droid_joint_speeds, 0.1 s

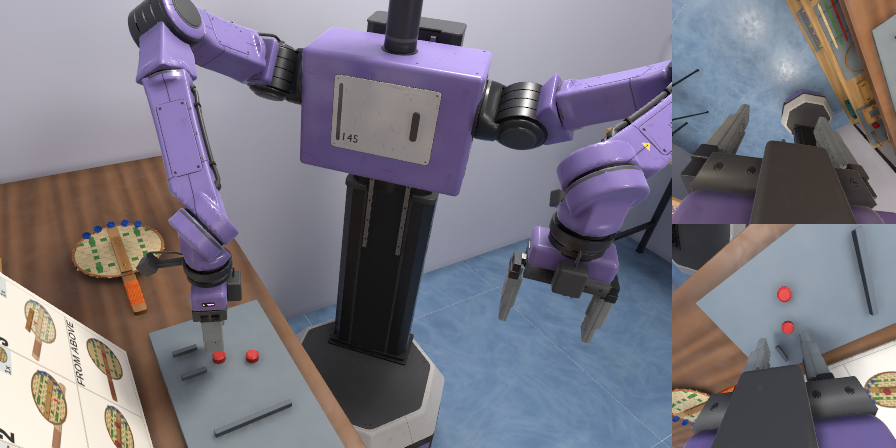R joints 124 18 33 92 -32 -61 -58, 531 -149 68, -1 -1 -100, 89 45 -1, 45. L joints 151 53 32 105 -31 -95 61, 479 318 224, 0 0 -100, 0 -100 0, 94. Torso joints 715. Base. Camera 1048 184 712, -79 -22 -58, -31 95 6

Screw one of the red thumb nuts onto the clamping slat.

[-0.11, -0.05, 0.01, -0.06, -0.05, 0.06, 0.01, 0.52, -0.01, 0.01, 0.00, -0.01, -0.01, 0.01, -0.01, 0.00, 0.003, 0.000, 0.000, 0.00]
